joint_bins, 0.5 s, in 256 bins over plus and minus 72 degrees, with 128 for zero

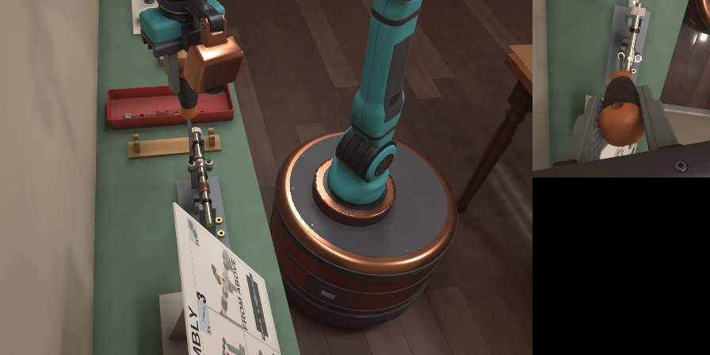R joints -20 4 72 0 104 -82, 632 207 1179, 0 0 -100, -98 -21 0, 31. Camera 783 827 1684, -29 -59 -75, -93 36 8

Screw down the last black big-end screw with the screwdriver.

127 127 129 128 128 233 0
